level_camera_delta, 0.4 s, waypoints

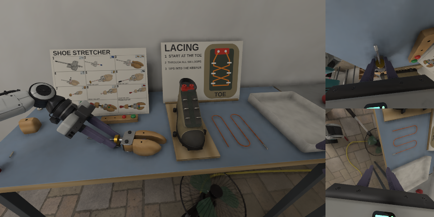R 375 282 202, 13 94 31, 29 -34 89, 48. L -179 404 368, 71 70 -4, 6 0 100, 33. Base. Head 4 36. Camera 426, 0 58 81, 100 0 0

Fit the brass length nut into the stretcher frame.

R500500500 L500498500500500500490 B500500500
